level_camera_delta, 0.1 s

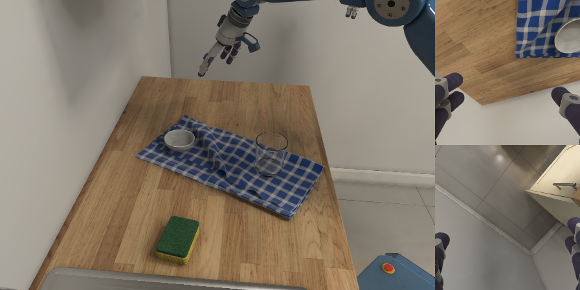R 535 420 1382, -3 100 -7, -79 -7 -61, 126, tips 0 -75 146, 12 74 147, -12 74 147. L 4 443 965, -36 90 25, -57 0 -82, 99, tips 0 59 146, 12 -57 147, -12 -57 147. Camera 646, 1 60 80, 100 -2 0

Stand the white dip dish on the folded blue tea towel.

done
